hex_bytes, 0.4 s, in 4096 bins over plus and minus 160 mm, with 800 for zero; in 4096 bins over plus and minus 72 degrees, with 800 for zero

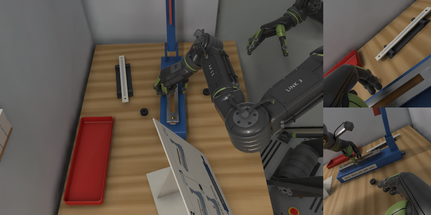R 331 707 809, -24 47 -85, -94 10 32, 96, tips 15 -12 123, 21 106 124, 4 106 125, -13 107 122, -28 104 102. L -1 760 687, -1 100 -2, 100 1 -1, 51, tips 15 -14 124, 24 -79 125, 7 -79 125, -10 -40 66, -21 -39 59. Base. Camera 839, -4 78 63, 100 5 0

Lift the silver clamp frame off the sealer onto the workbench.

8008008008008008000008008008008008008008008008008008008008008008008008008008008008009CE8027C28008008508007FF852800800800800800800800800800800
